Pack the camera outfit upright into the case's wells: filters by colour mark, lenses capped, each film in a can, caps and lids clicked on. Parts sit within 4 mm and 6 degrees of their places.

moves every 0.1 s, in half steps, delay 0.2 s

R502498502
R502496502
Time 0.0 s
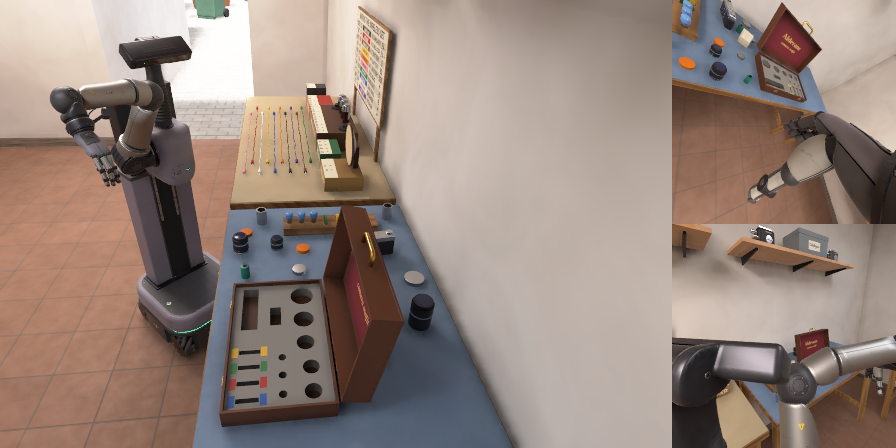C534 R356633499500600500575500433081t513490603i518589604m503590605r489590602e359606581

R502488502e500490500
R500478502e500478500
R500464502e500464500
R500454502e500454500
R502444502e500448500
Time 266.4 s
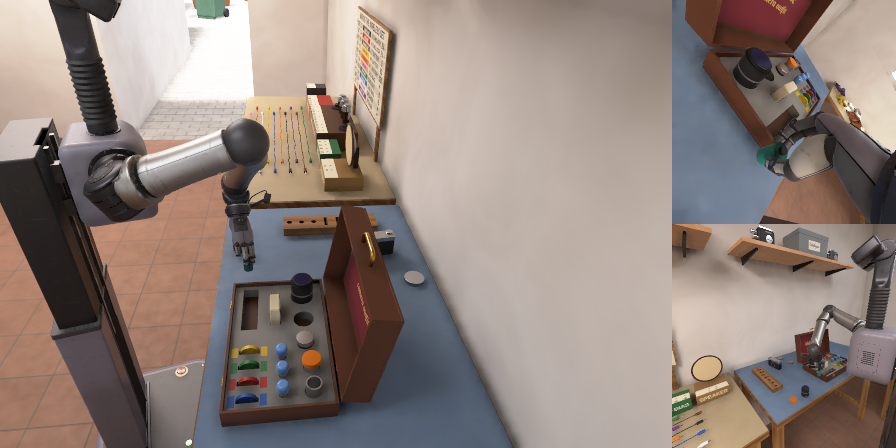C534 R452675467499600499525499403018t513524604i520554605m505556605r492536547e461581439

R550456394494526501500
R549462389494522501500
R547468389494516501500
R545476387494512501500
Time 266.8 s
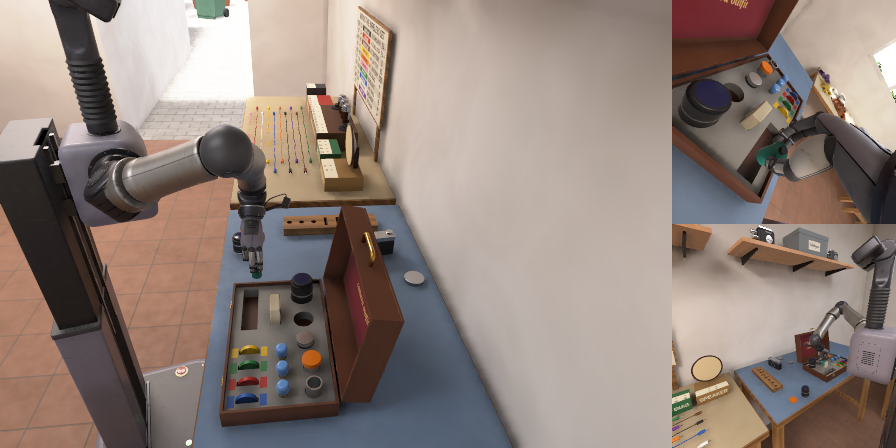C534 R461666449497600497506497400018t513524604i520554605m505556605r492536547e456577417

R545484385494508499500
R548494383492506499500
R550504383490504499500
R553512386488504498500t500510497e467530445
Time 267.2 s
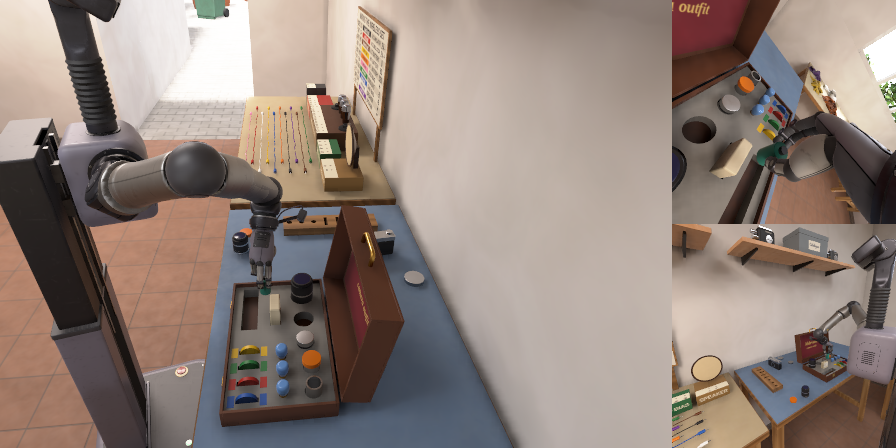C534 R470661429496600495498495400018t513524604i520554605m505556605r492536547e448578399

R555518388488504496500
R559522391486504496500
R562526393486506496500
R568528398484508496500
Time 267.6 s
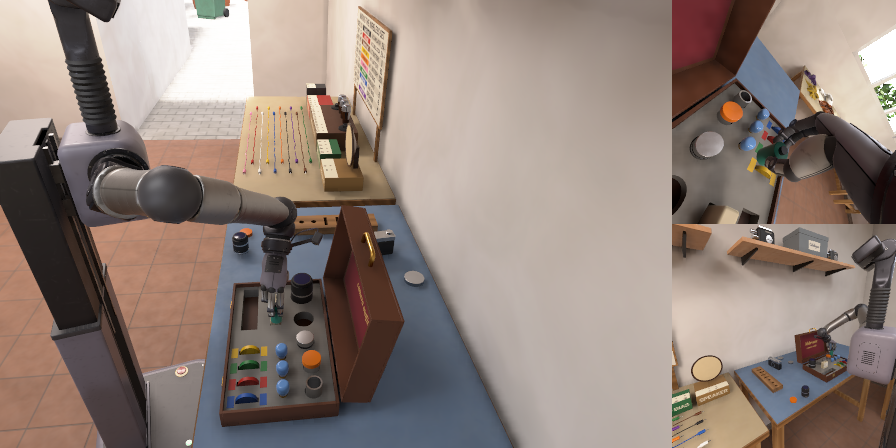C534 R478663409496599490495490401018t513524604i520554605m505556605r492536547e441583388

R571528402484508496500
R571522419486508496500
R563516438490508497500
R543508463
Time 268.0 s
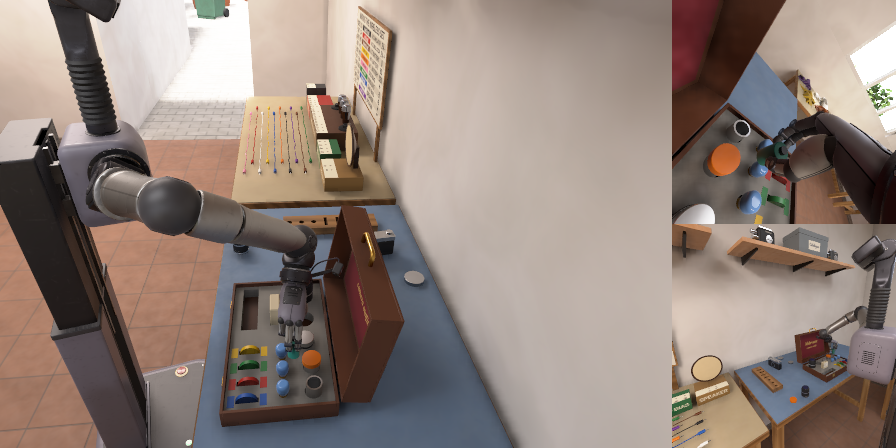C534 R490668390497598483490483402018t513524604i520554605m505556605r492536547e442586387

hold
R506498497
hold
hold
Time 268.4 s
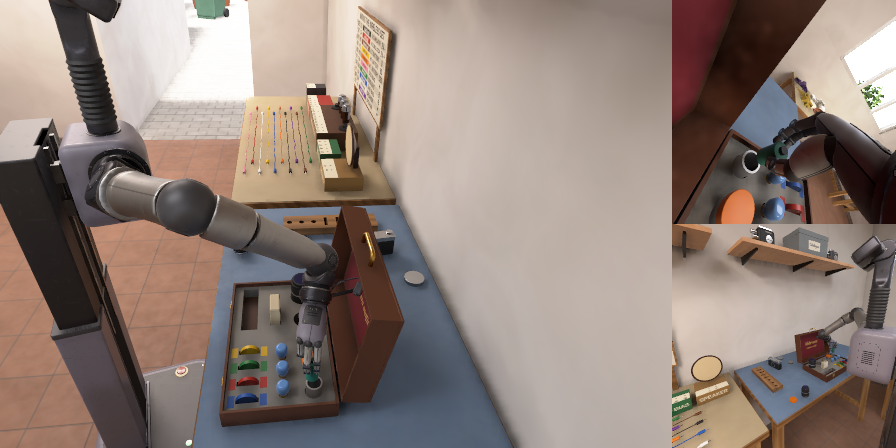C534 R498671382496598479486479403018t513524604i520554605m505556605r492536547e446588391

hold
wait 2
R498496502
hold
hold
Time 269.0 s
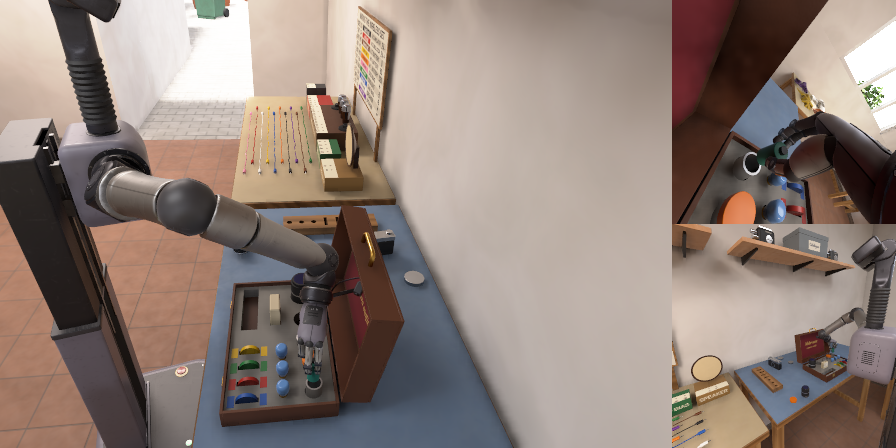C534 R498671382497598479486479403018t513524604i520554605m505556605r492536547e447588391

hold
R500516502
R500532502502500498500
R500534502
R500520502
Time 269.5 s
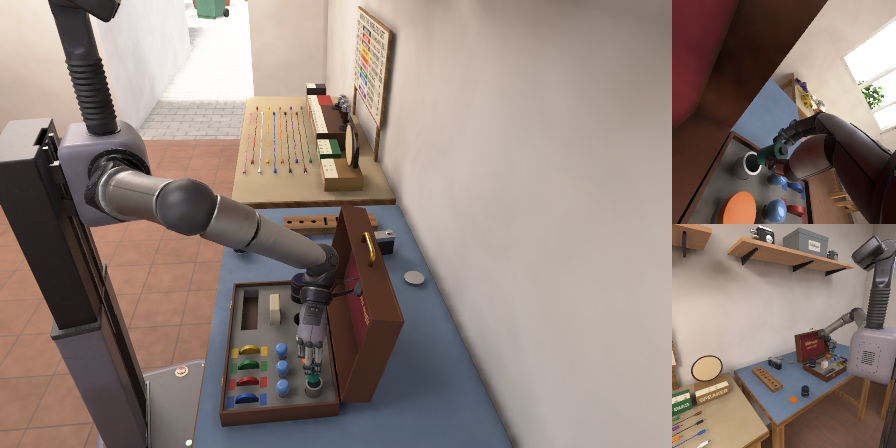C534 R498672382497598479486479403018t513524604i520554605m505556605r492536547e447588391

R499508506
R499502510
R499502508508500499500
R498506500516500498500
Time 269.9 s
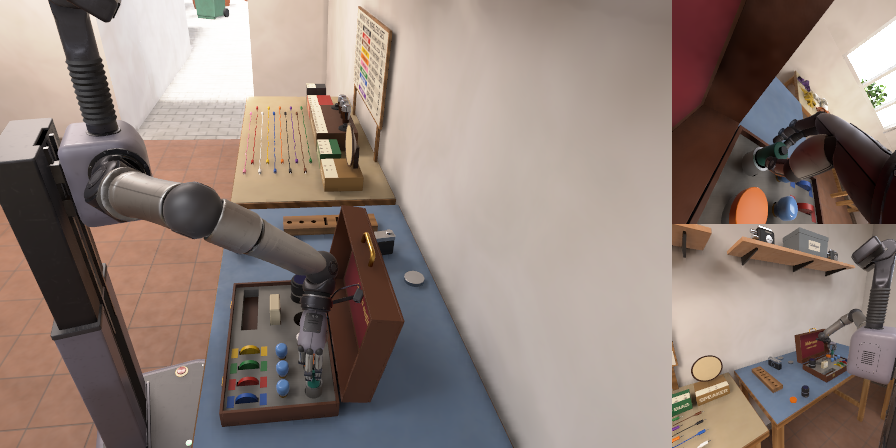C534 R499676382498598480486480403018t513524604i520554605m505556605r492536547e448590392

R497512490527500495500
R496520483531500494500t499510497i499494498m501495498
R496522487525500495500
R497522494517500496500
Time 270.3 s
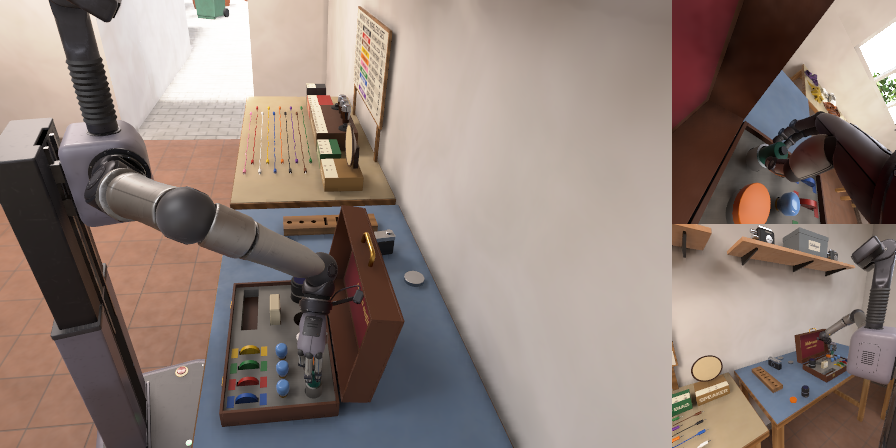C534 R499678382499600490486490401018t513524604i520554605m505556605r492536547e446591389

R498514498
hold
hold
Rt502511498i499495499
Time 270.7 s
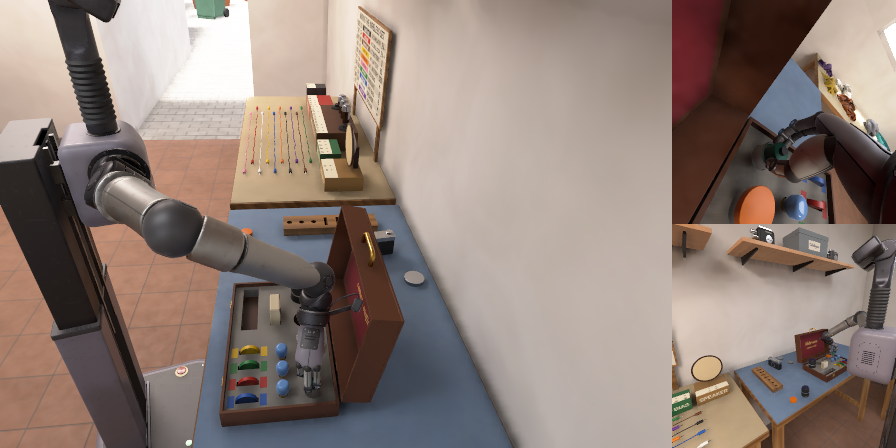C534 R499681381501600500486501401018t511524604i520554605m506556605r492536547e442594384

R498498502
Rt502508498i499496499m500496499
Rt500503499i500499500m500499500
R500496502t499499500i500501500m500501500
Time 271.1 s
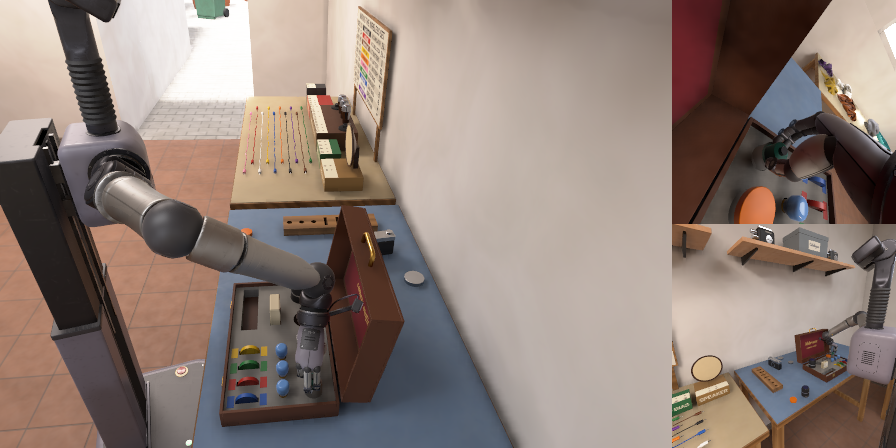C534 R498681381501600500486501401018t512524605i520554605m506556605r492536547e442594384

Rt499498500i500502500m500502500
Rt499497500i500503500m500503500
Rt500496500i500504500m500504500
R498498502t501496500i500505500r500499504
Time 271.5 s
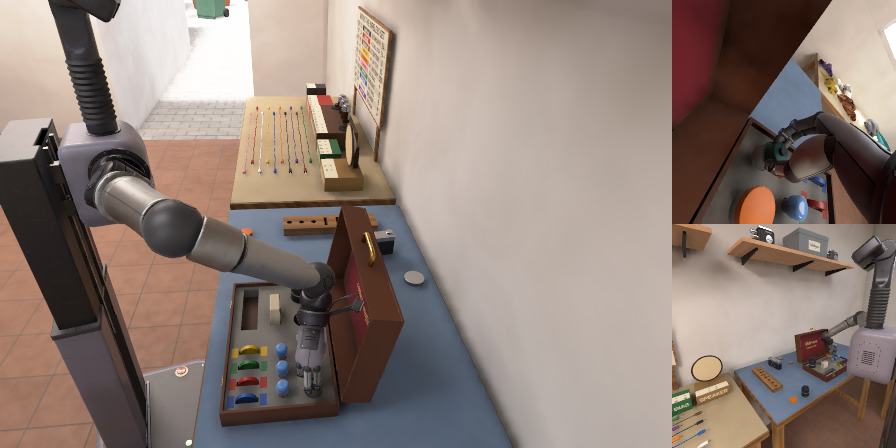C534 R499681381501600500486501401023t511522605i520556605m506558605r492536547e442594384

Rt501497500i500504500r500498505
Rt501498500r500498506
Rr500499505
Ri500501500
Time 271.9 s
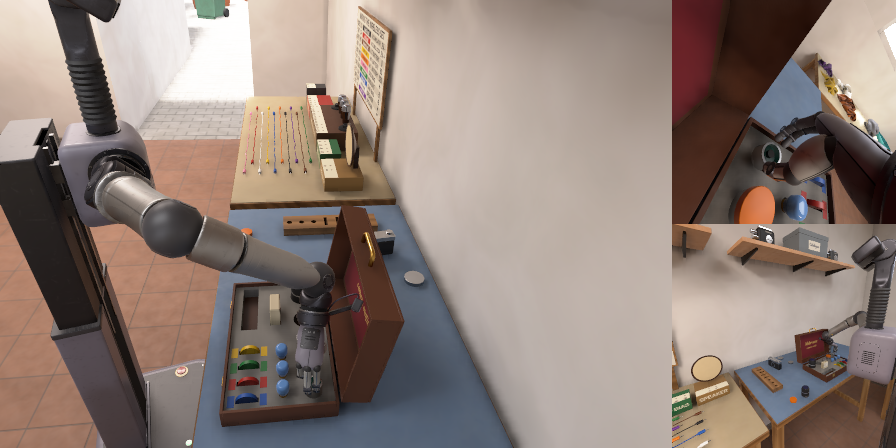C534 R498681381501600500486501401031t512518604i520561605m506561605r492534551e442594384

R500492502r500500502
R498484502
R498472502
R495466507500498500500t500496500i500504500m500504500
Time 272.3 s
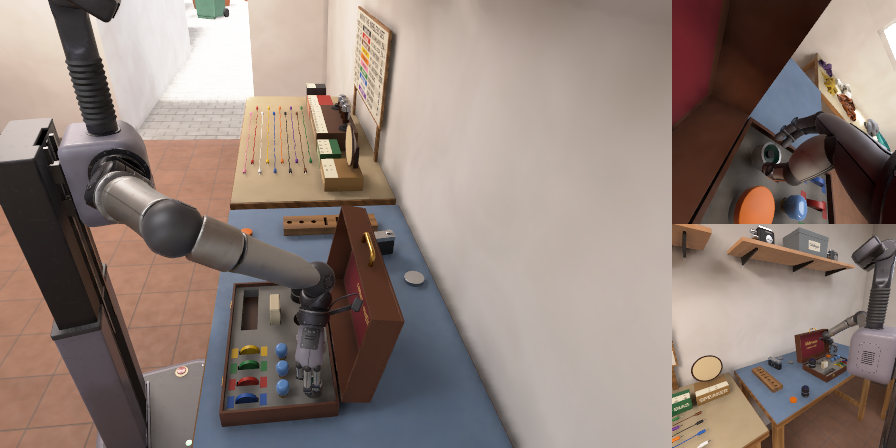C534 R499681381501600500486501401032t512517604i520562605m506562605r492534555e442594384

R487464539500488502500t500488500i500511500m500512500
R476464574498474502500e485486492
R466468604496462501500
R462472618496454501500
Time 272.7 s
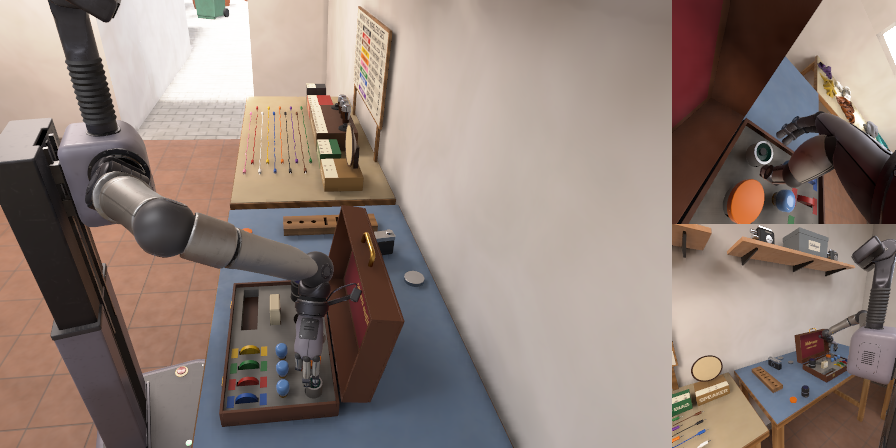C534 R497675384501600501490501401046t512510605i520569606m506569605r492534555e440593383

R461476624498452502500
R463478626498452502500
R463480626498452502500
R463482626498452502500
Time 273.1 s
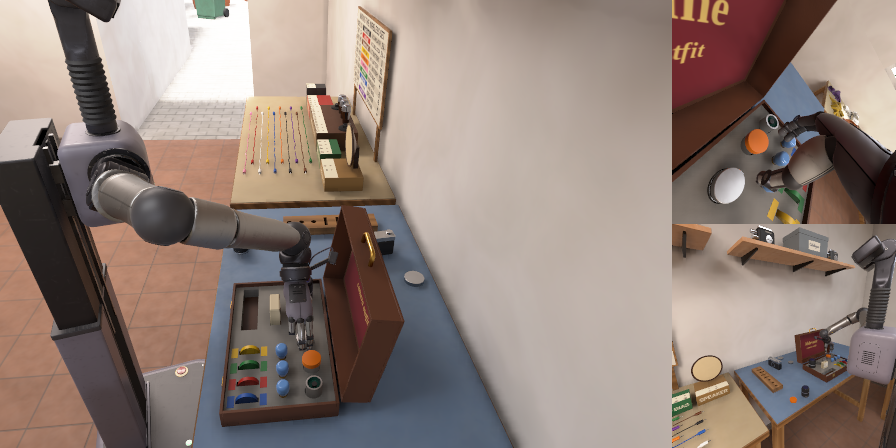C534 R491671404500600498516498401055t512505605i520573605m506573605r492534555e440588384

R463482626497452504500
R465482629497452504500
R465484630497452504500e541474574
R465486630499452504500
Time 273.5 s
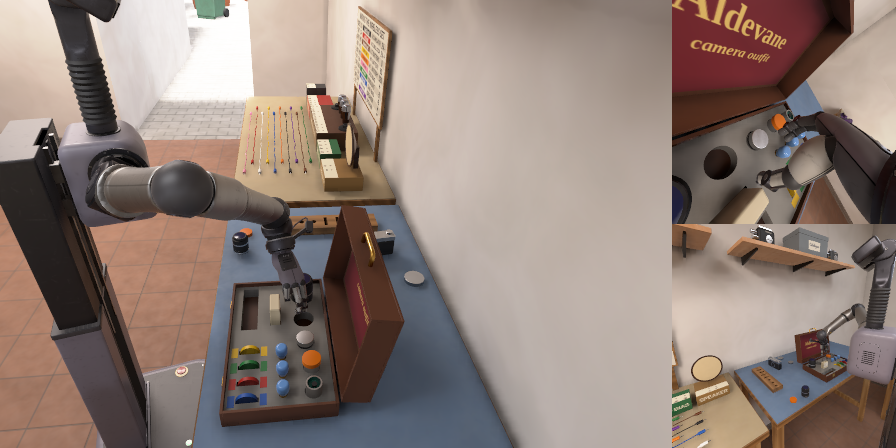C534 R485667425500600496544496410055t512505605i520573605m506573605r492534555e445581393

R463488630499452504500
R463488630499452504500
R458492632497452504500
R457496629497452504500
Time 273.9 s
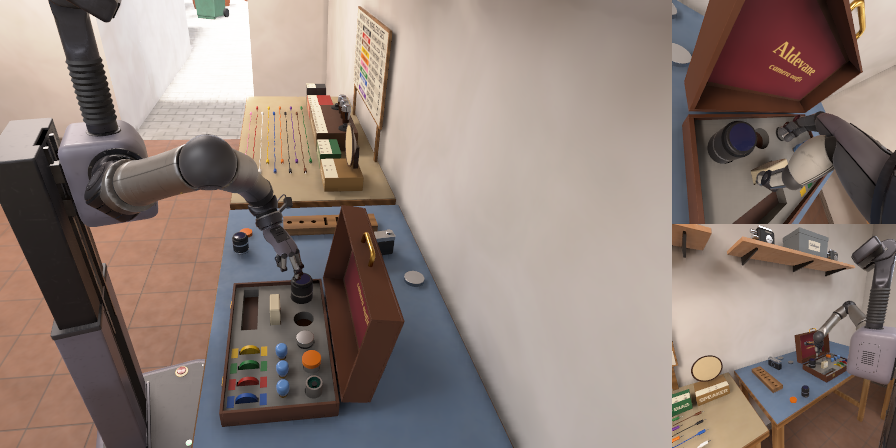C534 R479665448500600494568496427055t512505605i520573605m506573605r492534555e452577407

R455504627499452504500
R453508625502452502500
R450512622502452502500
R446516620502452502500e508514596
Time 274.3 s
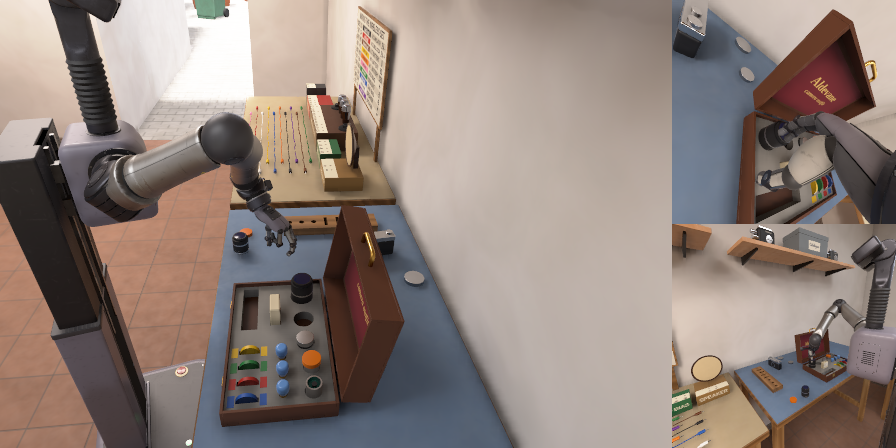C534 R471665470499600493586497449055t512505605i520573605m506573605r492534555e456574426

R442520617502452502500e504520591
R441524613504452503500
R441526611504452501500
R439528609504452501500
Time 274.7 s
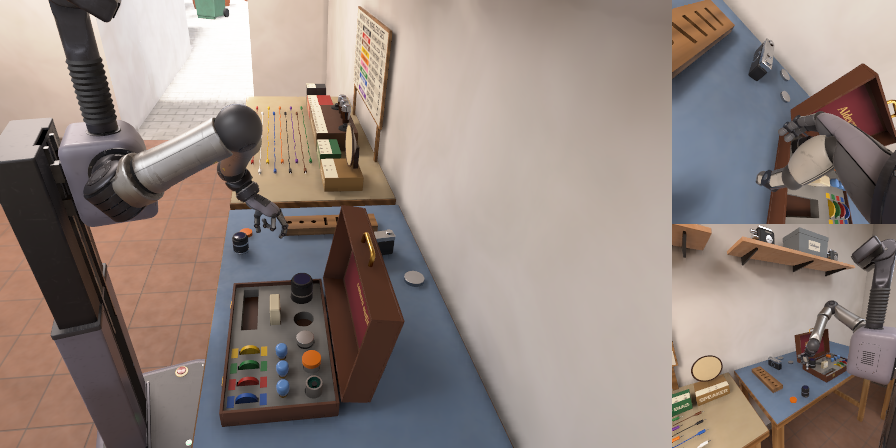C534 R462668491500600493597498476055t512505605i520573605m506573605r492534555e458576443

R437530609506450501500
R436534606506452503500
R434538604506452503500
R435542598506454503500
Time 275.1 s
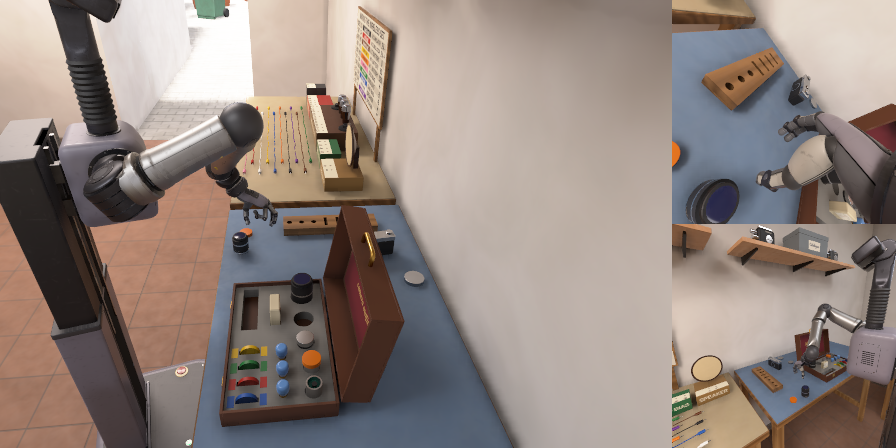C534 R452673510501600495600499505055t512505605i520573605m506573605r492534555e456580459

R437546580506460503500
R446546559506468503500
R466534532504480501500
R484518514
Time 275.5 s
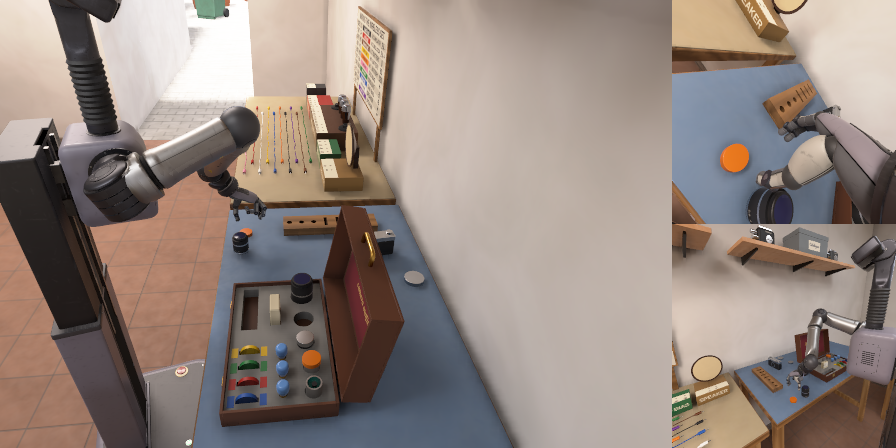C534 R440681526500600498595500531055t512505605i520573605m506573605r492534555e452587472

hold
hold
hold
hold
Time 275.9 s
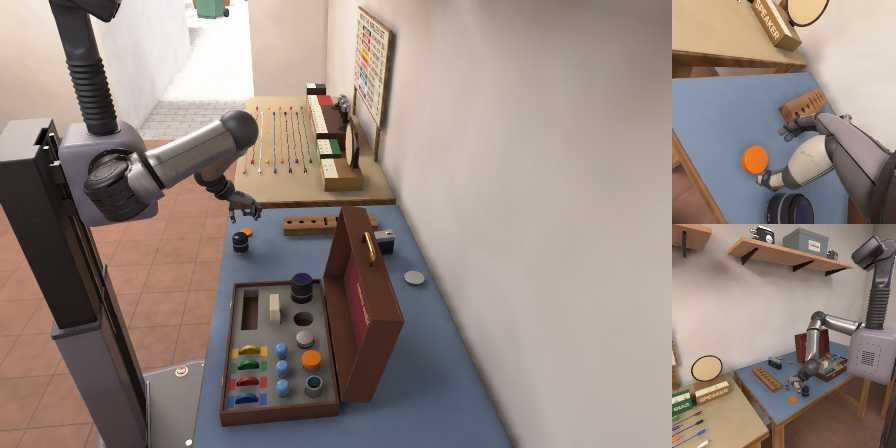C534 R437684529500600500593500537055t512505605i520573605m506573605r492534555e450590476

hold
R498500498
hold
R500500498
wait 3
R498520500t500501500
R498540500t501506500i499498500m499497500e503534510
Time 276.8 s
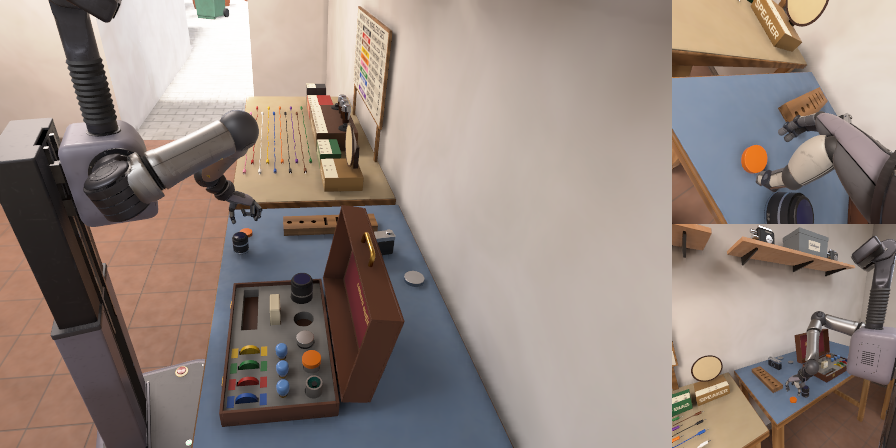C534 R437685529500600500593500537055t512505605i520573605m506573605r492534555e450590476

R498556500t500502500i500498500m499498500e502548514
R498556498t500505500i500497500m500497500e509556505
R498546498t500503500i500497500m500497500
R498532498t500504500i500495500m500495500
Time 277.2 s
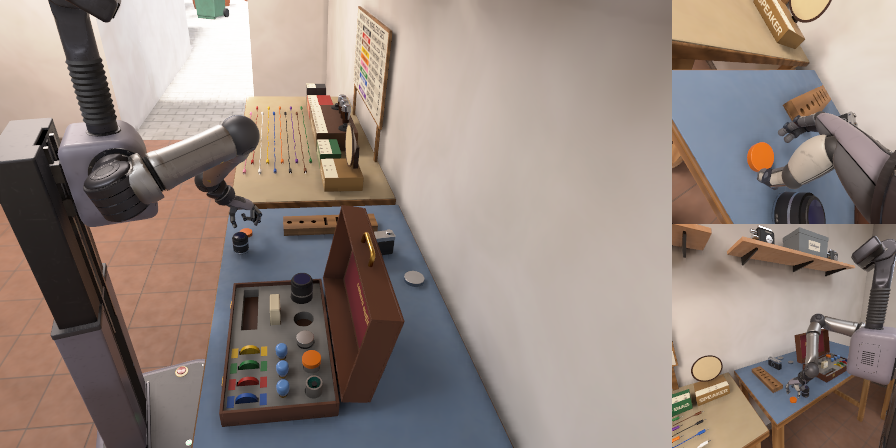C534 R437690529500600500593500537050t513509605i520572605m505572605r492534555e451595478

R500516500t500504500i500495500m500495500
Rt500504500i500495500m500495500
Rt500504500i500495500m500495500
Rt500504500i500495500m500495500
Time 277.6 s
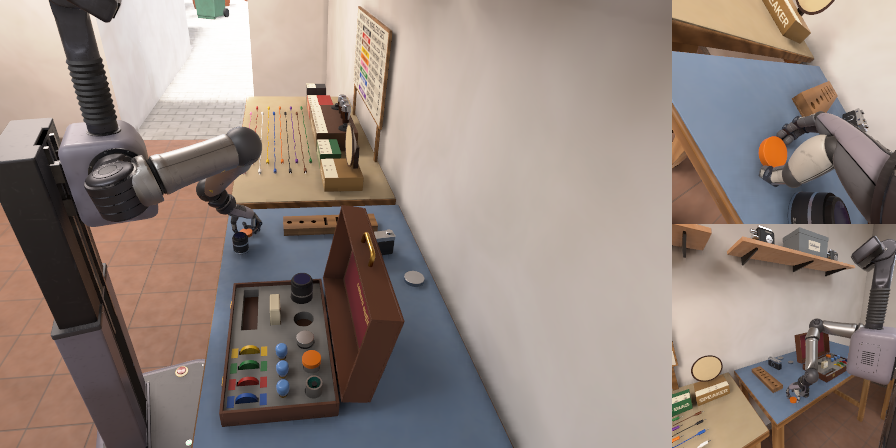C534 R437697528500600500593500537042t513512605i520567605m505567605r492534555e451601478

Rt500499500i500499500m500495500
Rt500506499i500498499m500498499
Rt501513498i499495499m500496499r500500498
Rt501520496i499492499m500494498
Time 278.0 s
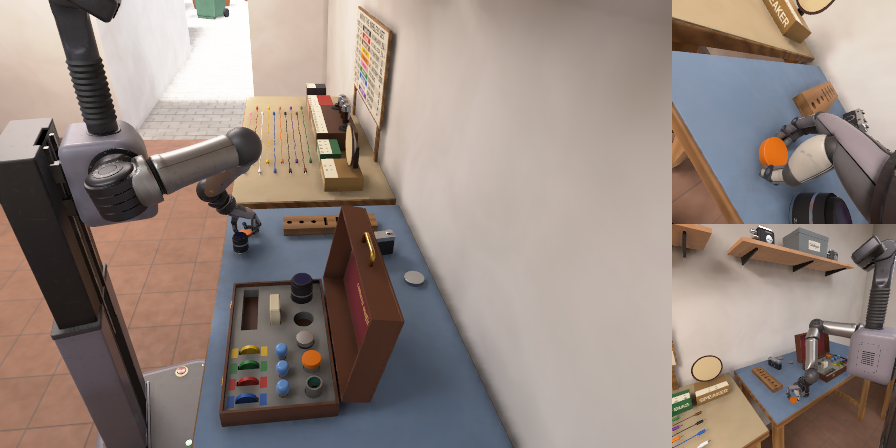C534 R437697528500600500593500537038t513512605i520563606m505562606r492534555e451601478

Rt501518497i499492499m500493498r500500497
Rt501518496i499490498m500491497
Rr500500498
Rr500500498
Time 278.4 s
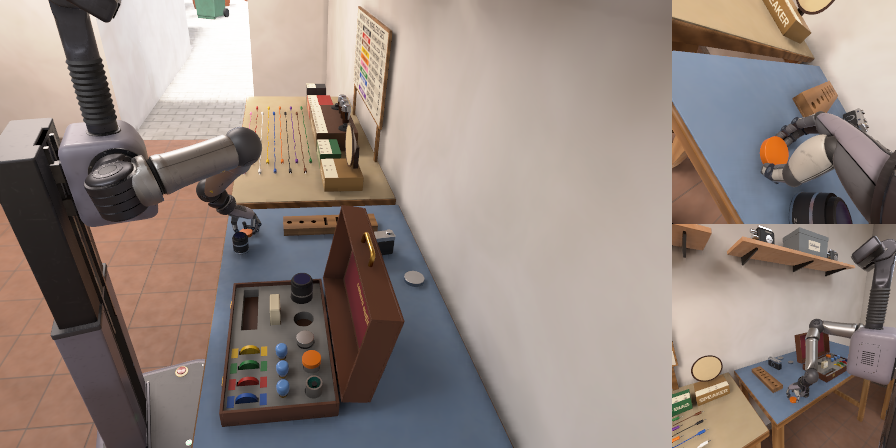C534 R437697528500600500593500537035t513515604i520563605m505563605r492534553e451601478

hold
Rr500500498
hold
Rr500501498
R498492500
R498484500
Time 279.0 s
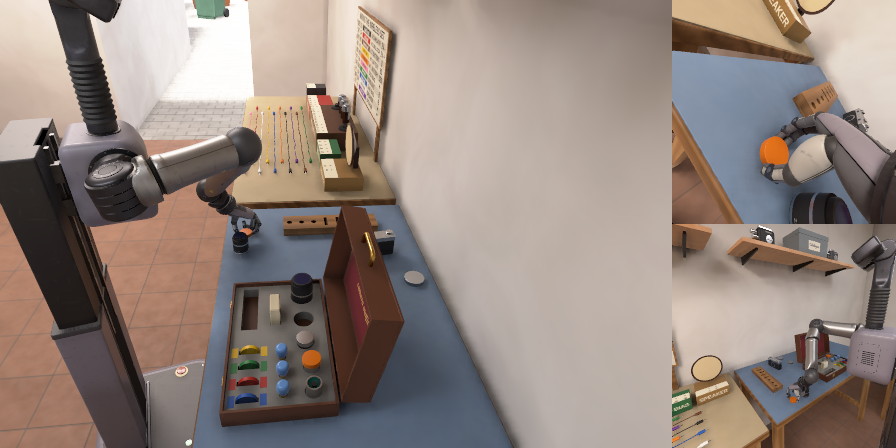C534 R437697528500600500593500537034t513515604i520562605m505562605r492534549e451601478

R500472500
R500460500500502500500r500501499
R509436493502506500500
R518414484502514500500
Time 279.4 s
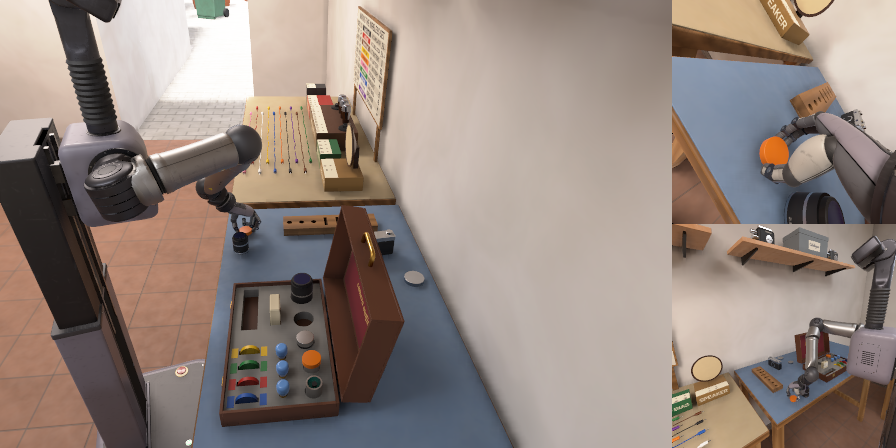C534 R437694528500600500593500537034t513515604i520562605m505562605r492535548e451599478

R539406461504524499500
R556414441506534499500
R571430421506542497500
R574444413506546497500
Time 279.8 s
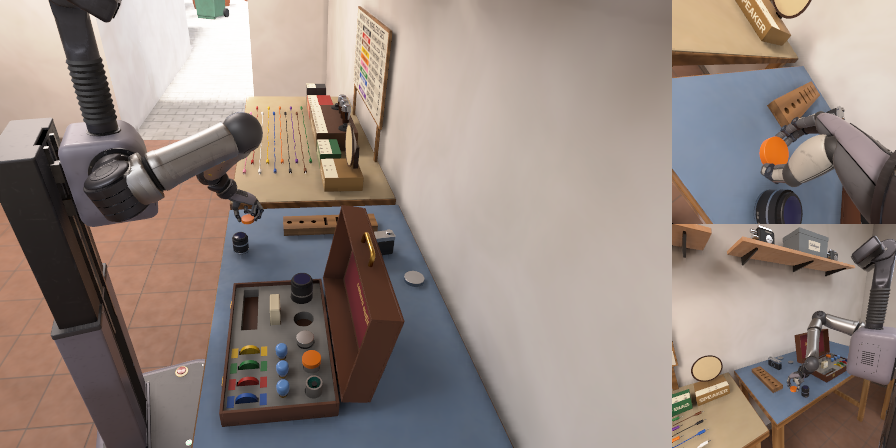C534 R442680525501600502596499528034t513515604i520562605m505562605r492536547e453590472

R575456407504548497500e522470408
R573464405504546497500
R572470401504546497500
R570474398503546494500
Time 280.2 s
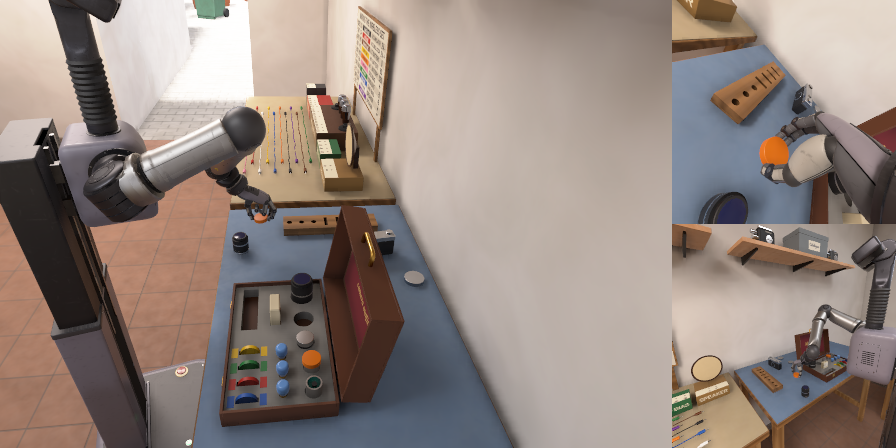C534 R455670510503600505600497501034t513515604i520562605m505562605r492536547e457581457

R566476396501548494500
R562478393499548494500
R561480391499548496500
R557480389499546496500e492496410
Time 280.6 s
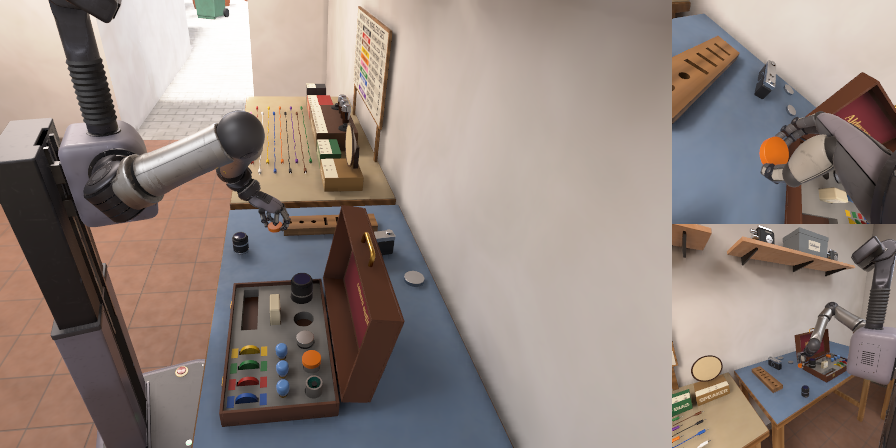C534 R468666492508600506596494473034t513515604i520562605m505562605r492536547e459578440

R554482384497546496500
R548484381495546495500
R544488381492548497500
R540490380492548497500
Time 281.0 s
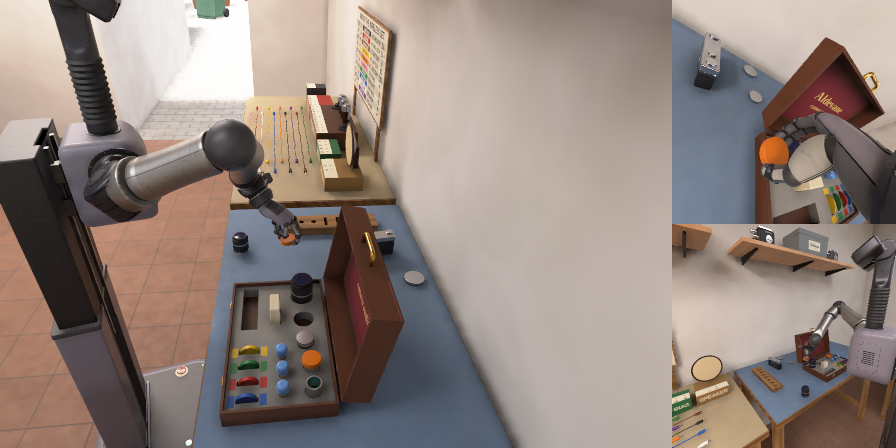C534 R478662472511599503585492448034t513515604i520562605m505562605r492536547e458577425

R536492378492546499500
R533494375492546499500e474516424
R529500375490546499500e473520428
R527504374490546499500
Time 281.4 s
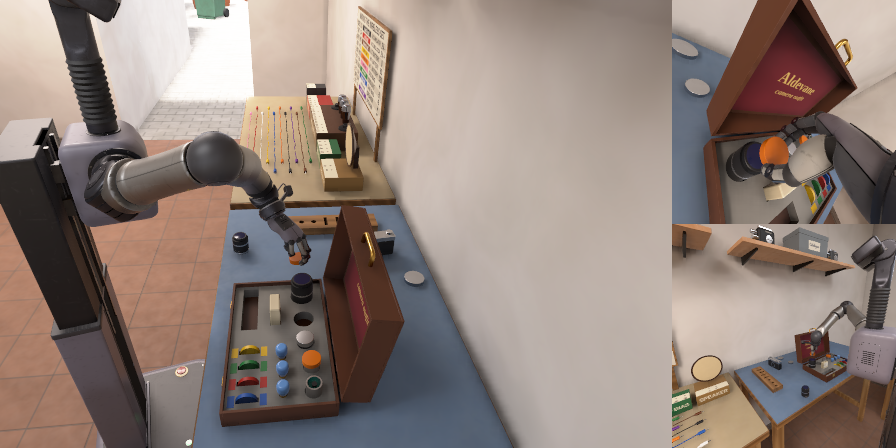C534 R485661450512599496567489426034t513515604i520562605m505562605r492536547e454577411

R522508376490546499500
R520510376490546501500
R518516375490546501500
R516520375490546501500
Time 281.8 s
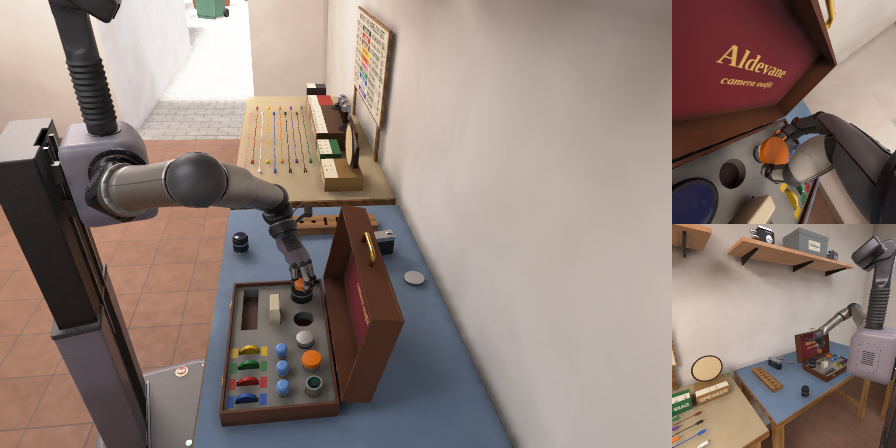C534 R490662428510599488544485411034t513515604i520562605m505562605r492536547e449581399

R516524377490546501500
R514526379490546501500e490534470
R514530381490546501500
R517532385492546501500
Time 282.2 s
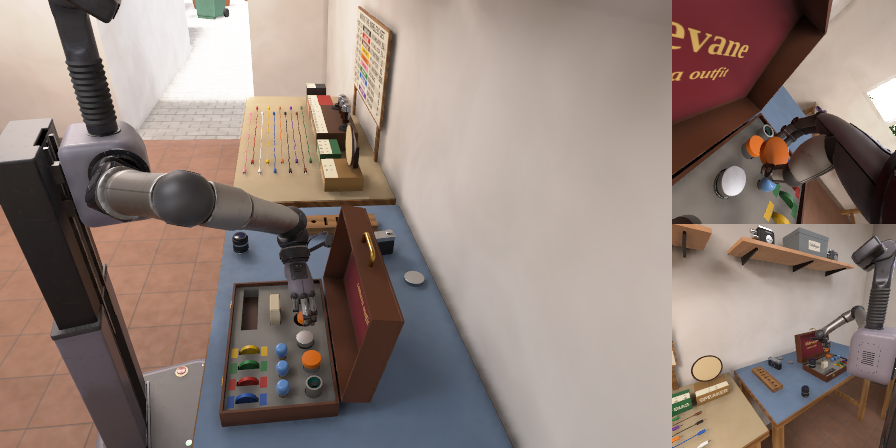C534 R493666406504598480518480404034t513515604i520562605m505562605r492536547e446585391

R521534402492540501500
R524532424494534501500
R518520456496520499500
hold
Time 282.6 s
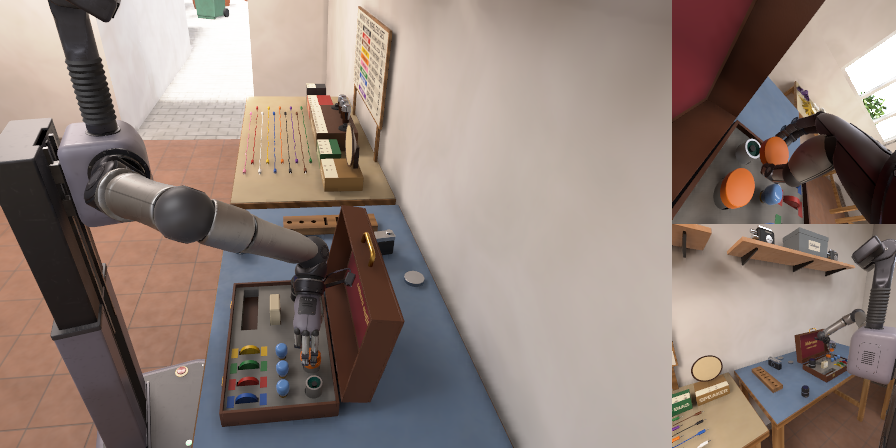C534 R497672386497597475492475403034t513515604i520562605m505562605r492536547e446591389

hold
R498498502
hold
hold
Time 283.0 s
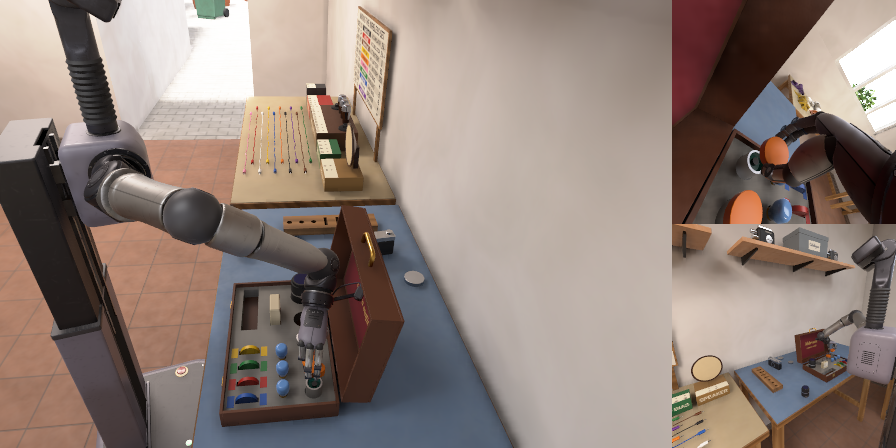C534 R498674382496597475486474404034t513515604i520562605m505562605r492536547e448592391

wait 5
R497498504
hold
hold
hold
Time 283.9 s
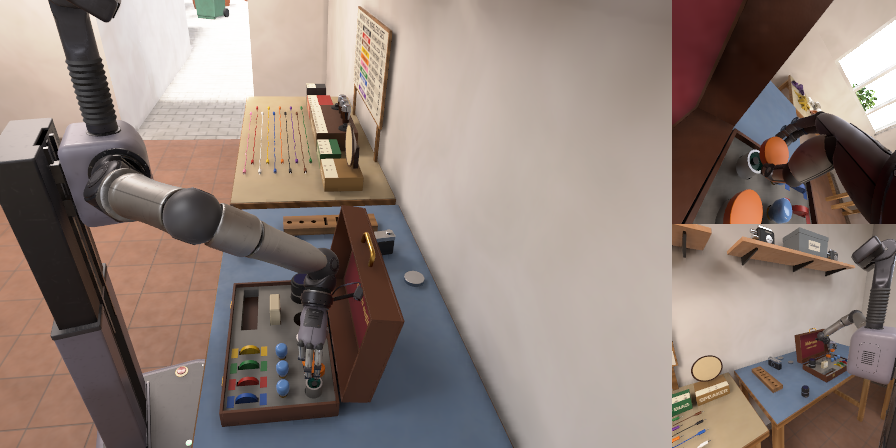C534 R498674382496597475486474404034t513515604i520562605m505562605r492536547e448592391

R500522502502502500500
R498544502504502499500
R498548502
R498532500
R499514496502500500500
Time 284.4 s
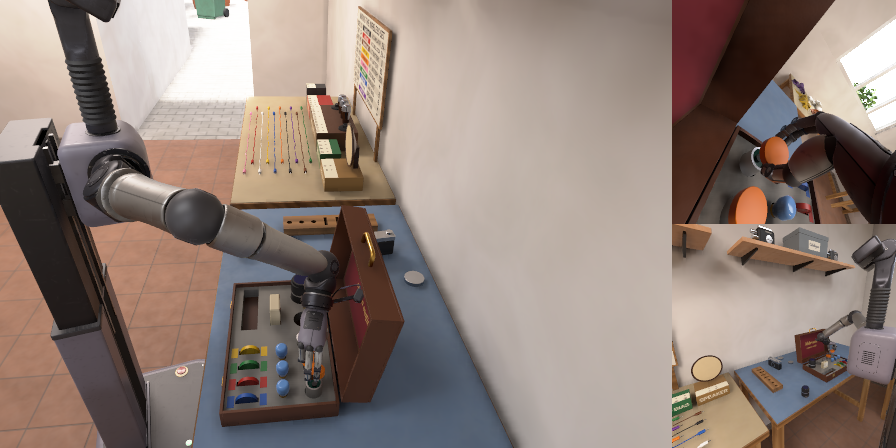C534 R498677382496597476486475404034t513515604i520562605m505562605r492536547e449594392

R497504490504500501500
R496502487514500498500
R496502487527500495500
R495502491535500495500
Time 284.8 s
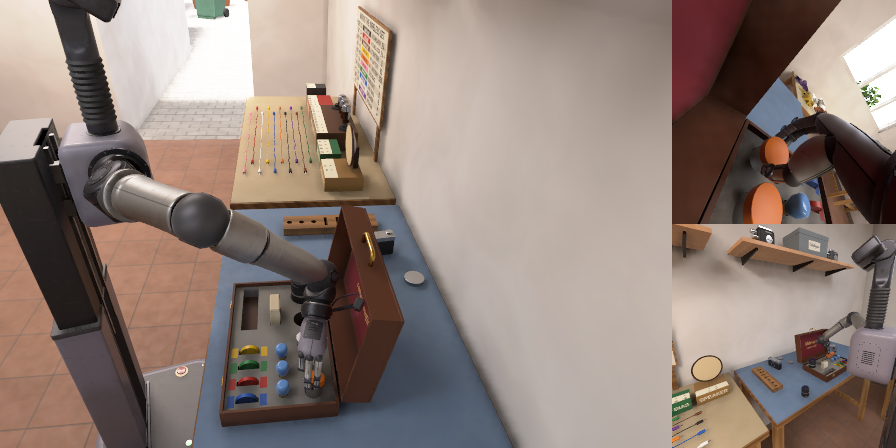C534 R498681382496597477485477404034t513515604i520562605m505562605r492536547e450596392

R497502494537500495500
R498502500527498495500
R499502504517500496500
R499502506
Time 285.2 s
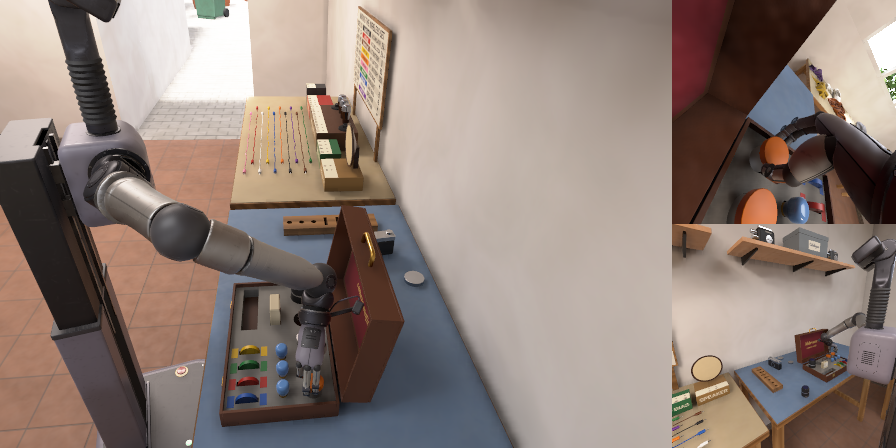C534 R498682380498600495485495401034t513515604i520562605m505562605r492536547e443597384

hold
hold
hold
Rt501514498i499493499m500494499
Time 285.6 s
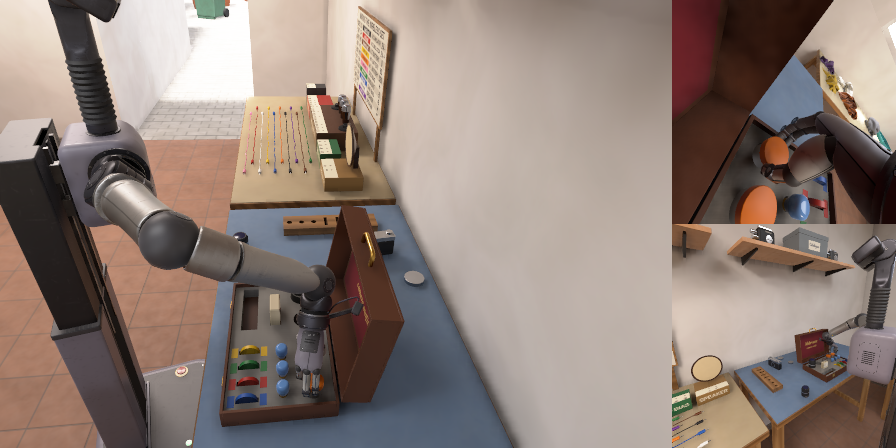C534 R498683381500600502485502401034t513515604i520562605m505562605r492536547e441598382

Rt500505500i500498500m500498500
Rt500499500i500501500m500501500
Rt500498500i500502500m500502500
Rt500497500i500503500m500503500
Ri500503500m500503500
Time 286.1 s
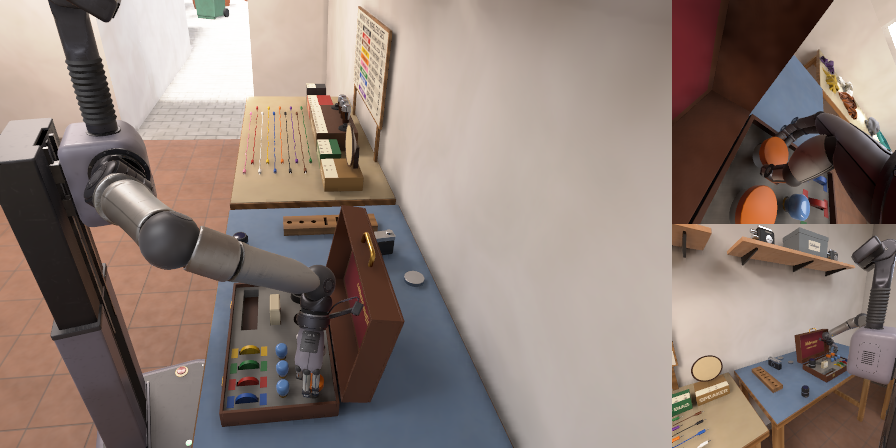C534 R498683381500600502485502401037t512514605i520563605m505563605r492536547e441598382

Rr500500501
Ri500502500r500499504
R500496502m500501500r500499504
R500486502r500499505
